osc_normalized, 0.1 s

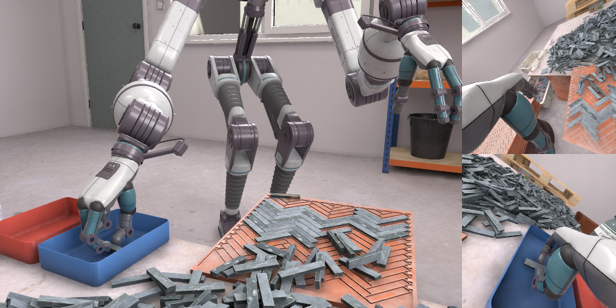R 776 -581 11, 5 -5 -100, 66 -75 7, 2, tips 25 40 133, 28 69 136, 9 55 80. L 806 70 248, 0 0 -100, -100 0 0, 119, tips 21 14 152, 30 -130 154, 6 -130 154. Camera 1502 -566 357, -93 29 -23, 29 96 0

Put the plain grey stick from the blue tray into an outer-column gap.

[0.000, 0.000, 0.048, 0.000, 0.000, 0.000, 1.00, 0.001, 0.006, -0.001, 0.001, -0.007, 0.001, 0.000, 0.000, 0.000, 0.000, 0.000, 0.000, 0.000, 0.000, 0.000, -1.00, 0.000, 0.000, 0.000, 0.000, 0.000, 0.000, 0.000, 0.000, 0.000]
